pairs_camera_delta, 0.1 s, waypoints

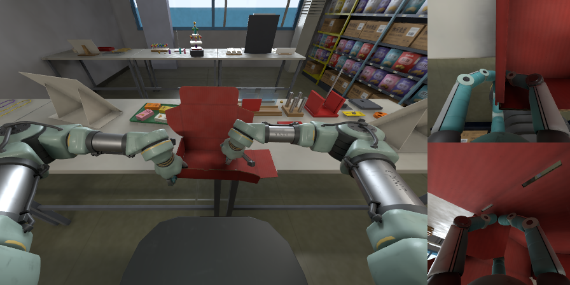R 69 61 660, -9 38 92, -97 19 -17, 10, tips 0 -12 143, 6 4 142, -16 9 147. L -154 132 578, 0 53 85, 88 -41 25, 7, tips 0 13 144, 10 -5 143, -8 -7 143. Base. Head 0 42. Camera 507, 0 -73 -68

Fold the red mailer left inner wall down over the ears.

R: position x=+0 y=-1 z=-1 rotation rx=-4.7 ry=+3.9 rz=-1.8 grip=+26 thumb thumb_x=+0 thumb_y=-16 thumb_z=+6 index index_x=+20 index_y=+10 index_z=+7 middle middle_x=-2 middle_y=+1 middle_z=+0 | L: position x=-1 y=+0 z=+1 rotation rx=-0.4 ry=-0.1 rz=-0.1 grip=-7 thumb thumb_x=+1 thumb_y=-9 thumb_z=-5 index index_x=-6 index_y=+4 index_z=-3 middle middle_x=+1 middle_y=+4 middle_z=-1 | base forward=+0 left=+0 turn_left=+0.0 | head pan=-0.8 tilt=+0.0
